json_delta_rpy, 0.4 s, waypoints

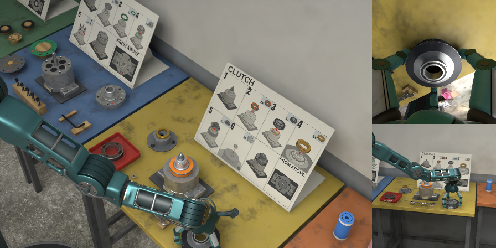R 599 -172 839, 0 0 -100, -53 -85 0, 106, tips 0 -61 152, 53 30 153, -54 31 152. Camera 443 -976 2177, 10 69 -72, 99 -14 0

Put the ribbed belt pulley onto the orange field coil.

{"arm": {"position": {"x": 0.4, "y": 0.3, "z": 29.7}, "grip": 0.62, "thumb": {"thumb_x": 0.0, "thumb_y": 27.7, "thumb_z": -2.8}, "index": {"index_x": -38.4, "index_y": -21.7, "index_z": -8.0}, "middle": {"middle_x": 39.3, "middle_y": -22.6, "middle_z": -8.0}}}
